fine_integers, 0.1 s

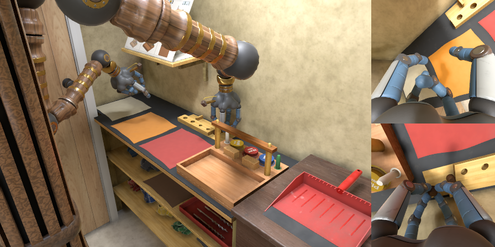R 733 22 864, 1 0 -100, 86 51 1, 19, tips 0 -20 178, 18 1 178, -1 19 178, -20 -1 179. L 543 451 971, 64 9 -77, 15 -99 1, 77, tips 0 67 179, 32 0 179, 0 -30 179, 26 0 114. Base. Camera -171 -857 1531, 54 71 -46, 78 -63 -5
73282,2153,86357,15529,27263,81,1876,0,-1953,17770,1829,94,17807,-123,1884,17823,-2001,-86,17858,54277,45062,97128,-29022,-2204,-10595,7702,0,6686,17876,3186,0,17886,11,-2976,17911,2595,2,11368,0,0,0

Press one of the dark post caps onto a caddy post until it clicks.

72893,817,90359,15293,27402,59,391,0,28,16496,-1070,-206,15807,177,-1016,15823,1099,114,15758,54282,45079,97132,-29022,-2207,-10591,7721,0,6702,17876,3177,0,17890,10,-3042,17943,2607,4,11366,0,5,3
